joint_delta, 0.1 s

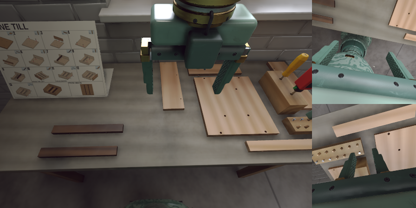R joints 50 91 -45 106 121 -102 46, 399 -504 140, 0 1 -100, -2 100 1, 37. L joints 135 5 -91 103 155 -102 128, 345 -50 331, 0 0 -100, 0 -100 0, 110. Torso joints 259. Base. Head 0 55. Camera 172 0 522, 57 0 -82, 0 -100 0

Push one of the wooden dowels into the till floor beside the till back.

R470474475446437572432479 B500500500 E500500
